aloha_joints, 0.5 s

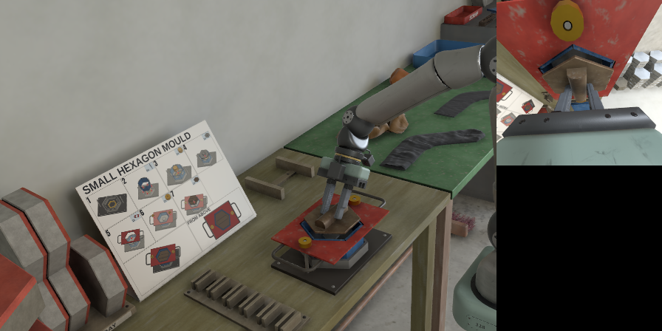R joints 100 3 16 123 41 58 -108, 198 -368 919, 57 0 -82, 1 100 0, 29. Torso joints 354. Base. Camera 1127 290 1660, -63 -62 -46, -65 75 -11
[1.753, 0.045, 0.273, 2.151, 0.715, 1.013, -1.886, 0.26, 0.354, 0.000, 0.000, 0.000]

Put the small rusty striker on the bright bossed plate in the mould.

[1.747, 0.060, 0.273, 2.160, 0.719, 0.994, -1.903, 0.17, 0.354, 0.000, 0.000, 0.000]
